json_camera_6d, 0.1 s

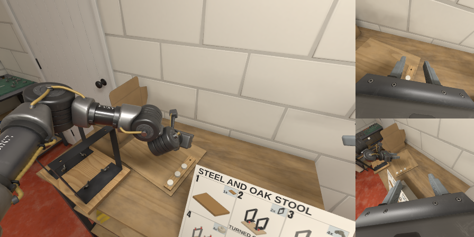R 391 32 375, -47 5 88, 82 -35 45, 70. L 29 67 707, 34 0 94, 91 26 -33, 46. Base. Camera 723, 0 -80 -60
{"right": {"position": [0.391, 0.032, 0.375], "rotation": [-0.328, -0.937, -0.120, 0.821, -0.346, 0.454], "gripper": 0.070}, "left": {"position": [0.029, 0.067, 0.707], "rotation": [0.241, -0.966, -0.089, 0.909, 0.257, -0.329], "gripper": 0.046}, "base": [0.000, 0.000, 0.000]}

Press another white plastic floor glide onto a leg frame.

{"right": {"position": [0.392, 0.032, 0.375], "rotation": [-0.328, -0.937, -0.121, 0.821, -0.346, 0.454], "gripper": 0.070}, "left": {"position": [0.028, 0.111, 0.741], "rotation": [0.240, -0.966, -0.091, 0.908, 0.257, -0.330], "gripper": 0.046}, "base": [0.000, 0.000, 0.000]}
